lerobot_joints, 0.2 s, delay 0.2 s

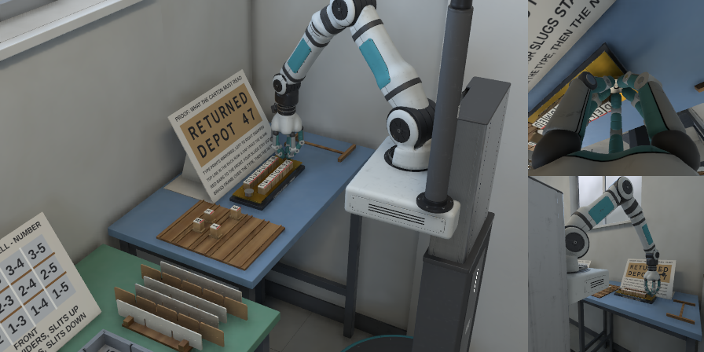R joints 22 37 108 0 35 162, 530 -192 58, 0 0 -100, -100 6 0, 17, tips 0 -16 147, 16 -5 146, 11 13 147, -9 14 146, -15 -7 147. Torso joints 754. Base. Camera -391 1678 1220, 41 -76 -51, -88 -47 -1
{"j1.pos": 22.2, "j2.pos": 37.1, "j3.pos": 107.9, "j4.pos": -0.2, "j5.pos": 35.1, "j6.pos": 161.6, "grip.pos": 11, "thumb_x.pos": 0.0, "thumb_y.pos": -16.1, "thumb_z.pos": 146.6, "index_x.pos": 15.7, "index_y.pos": -5.2, "index_z.pos": 146.4, "middle_x.pos": 11.1, "middle_y.pos": 13.4, "middle_z.pos": 146.6, "ring_x.pos": -9.2, "ring_y.pos": 13.6, "ring_z.pos": 146.3, "little_x.pos": -14.6, "little_y.pos": -6.8, "little_z.pos": 146.8, "t1.pos": 754.0, "forward.pos": 0.0, "left.pos": 0.0, "turn_left.pos": 0.0}

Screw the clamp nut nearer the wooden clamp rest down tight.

{"j1.pos": 22.1, "j2.pos": 37.3, "j3.pos": 107.9, "j4.pos": -0.3, "j5.pos": 34.9, "j6.pos": 166.5, "grip.pos": 12, "thumb_x.pos": 0.0, "thumb_y.pos": -18.0, "thumb_z.pos": 146.5, "index_x.pos": 17.4, "index_y.pos": -5.6, "index_z.pos": 146.4, "middle_x.pos": 9.8, "middle_y.pos": 14.1, "middle_z.pos": 146.7, "ring_x.pos": -11.6, "ring_y.pos": 14.4, "ring_z.pos": 146.7, "little_x.pos": -16.6, "little_y.pos": -5.7, "little_z.pos": 145.7, "t1.pos": 753.7, "forward.pos": 0.0, "left.pos": -0.1, "turn_left.pos": 0.0}
